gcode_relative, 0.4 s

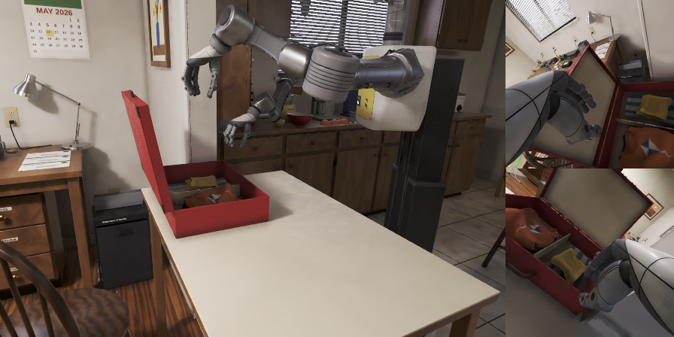R 617 -138 180, 18 12 -98, 80 56 22, 32, tips 15 27 134, 24 75 136, 7 75 135, -11 75 132. L 687 230 433, 6 -10 -99, -93 36 -9, 32, tips 15 -26 134, 25 -75 135, 6 -74 135, -12 -75 132. Base. Camera 473 1286 522, 5 -95 -30, -100 -6 3

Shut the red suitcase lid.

T1 G91 G1 X-20.6 Y-25.7 Z-12.0 A1.9 B-2.3 C1.5 S32.3
T2 G91 G1 X55.5 Y-6.4 Z25.9 A-3.1 B-0.1 C12.8 S31.8
